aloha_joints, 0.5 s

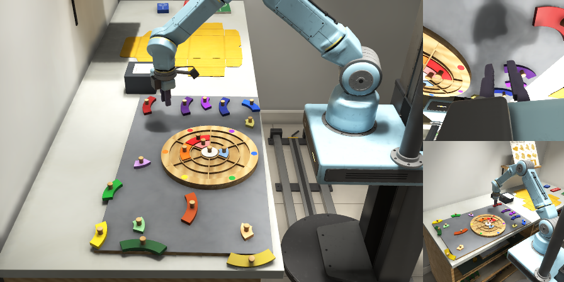R joints 9 45 7 90 -22 53 -43, 629 -45 96, -1 0 -100, 50 -87 0, 21. Torso joints 520. Base. Camera 462 1224 859, 2 -81 -58, -100 -2 0
[0.161, 0.793, 0.131, 1.566, -0.382, 0.931, -0.742, 0.30, 0.520, 0.000, 0.000, 0.000]

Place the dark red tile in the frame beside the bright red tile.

[0.262, 0.998, 0.126, 1.151, -0.445, 1.165, -0.966, 0.30, 0.520, 0.000, 0.000, 0.000]
